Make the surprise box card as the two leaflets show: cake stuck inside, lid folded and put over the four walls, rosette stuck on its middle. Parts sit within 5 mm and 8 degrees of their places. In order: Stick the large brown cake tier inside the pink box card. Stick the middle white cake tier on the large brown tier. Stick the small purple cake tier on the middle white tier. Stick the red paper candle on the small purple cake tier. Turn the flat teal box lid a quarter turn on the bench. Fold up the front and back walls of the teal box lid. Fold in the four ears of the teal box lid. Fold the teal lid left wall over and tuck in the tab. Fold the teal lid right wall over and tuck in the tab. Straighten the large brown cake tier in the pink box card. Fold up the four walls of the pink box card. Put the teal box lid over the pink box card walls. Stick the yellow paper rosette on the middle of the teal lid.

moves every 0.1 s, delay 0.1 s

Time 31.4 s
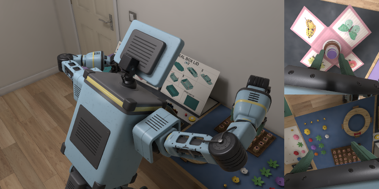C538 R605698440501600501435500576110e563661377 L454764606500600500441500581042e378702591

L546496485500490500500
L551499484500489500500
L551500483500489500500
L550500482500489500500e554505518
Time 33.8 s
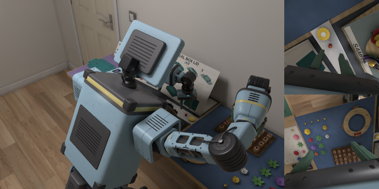C538 R605698440501600501435500576110e563661377 L562762543500600500400500498042e494710579

L500502499500500500500
hold
hold
L500511501
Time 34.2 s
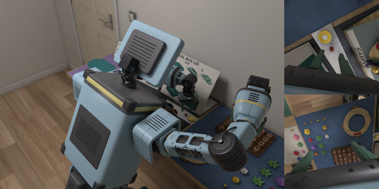C538 R605698440501600501435500576110e563661377 L563764541500600500400500497042e495711578

L500522502
L500526502
L500522501
L500514500
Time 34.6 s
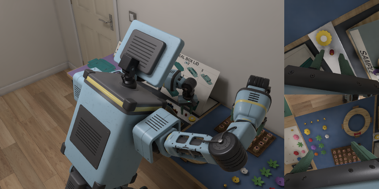C538 R605698440501600501435500576110e563662377 L563772542500600500400500497042e494714577

hold
L500500500
hold
L500499500500500500468
hold
